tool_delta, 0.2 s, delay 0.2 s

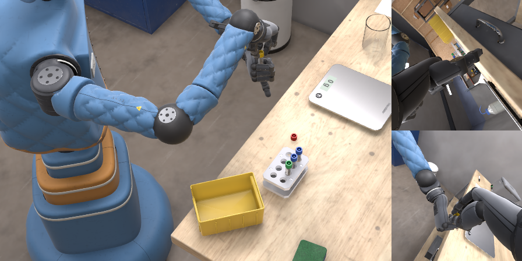R 80 1254 1253, 0 100 0, 52 0 85, 5, tips 19 37 122, 24 57 125, 6 61 127, -14 43 56. L 148 1329 1235, 92 0 -38, 38 0 92, 0, tips 104 -55 75, 25 -45 55, 6 -43 51, -14 -43 54. Camera 1409, -6 78 62, 100 7 0

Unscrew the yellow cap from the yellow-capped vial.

R501498500500500510495t504529486i499486494m500479490r500500500 L502500499500500499500t500500500i500500499m500498499r500498499
